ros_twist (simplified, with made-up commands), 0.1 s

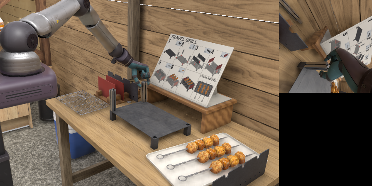R 719 170 154, 4 -48 -88, 100 -2 6, 24, tips 15 20 124, 15 73 126, 7 44 72, -10 41 63, -22 40 57. Base. Camera -207 -984 686, 57 73 -37, 79 -61 2

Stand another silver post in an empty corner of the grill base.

twist: {linear: {x: -0.004, y: -0.001, z: 0.005}, angular: {x: 0.00, y: 0.00, z: 0.00}}
gripper: {position: 0.023}
thumb: {thumb_x: 0.000, thumb_y: 0.000, thumb_z: 0.000}
index: {index_x: 0.000, index_y: 0.000, index_z: 0.000}
middle: {middle_x: 0.000, middle_y: 0.000, middle_z: 0.000}
ring: {ring_x: 0.000, ring_y: -0.005, ring_z: 0.013}
little: {little_x: 0.000, little_y: 0.000, little_z: 0.000}
cmd_vel: {linear: {x: 0.000, y: 0.000}, angular: {z: 0.00}}
